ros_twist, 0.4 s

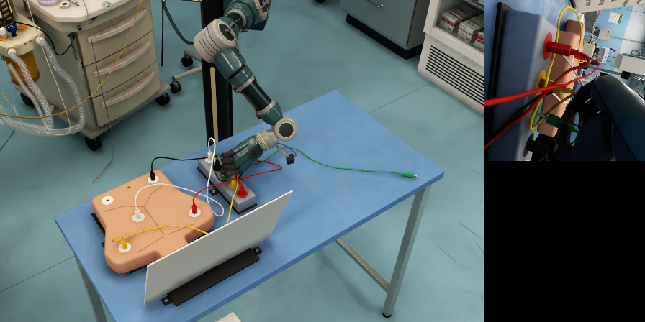R 65 -670 84, -84 13 -52, -17 -99 2, 0, tips 18 37 105, 18 58 110, 6 45 62, -10 43 56, -22 42 51. Base. Camera 369 -1923 1340, -14 71 -69, 98 18 -1

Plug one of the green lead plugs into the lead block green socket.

twist: {linear: {x: 0.011, y: 0.000, z: 0.000}, angular: {x: -0.05, y: 0.19, z: 0.00}}
gripper: {position: 0.000}
thumb: {thumb_x: 0.000, thumb_y: 0.000, thumb_z: 0.000}
index: {index_x: 0.000, index_y: 0.000, index_z: 0.000}
middle: {middle_x: 0.000, middle_y: 0.000, middle_z: 0.000}
ring: {ring_x: 0.000, ring_y: 0.000, ring_z: 0.000}
little: {little_x: 0.000, little_y: 0.000, little_z: 0.000}
cmd_vel: {linear: {x: 0.000, y: 0.000}, angular: {z: 0.000}}
